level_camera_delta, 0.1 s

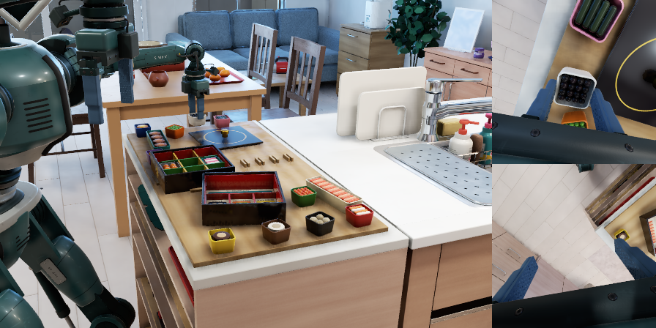R -209 230 837, 0 100 0, 18 0 98, 110. L -165 518 1780, 0 100 0, 53 0 -85, 48. Base. Camera 590, 0 37 93, 100 0 0

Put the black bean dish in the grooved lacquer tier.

R500500500 L503457482500501500486 B500500500
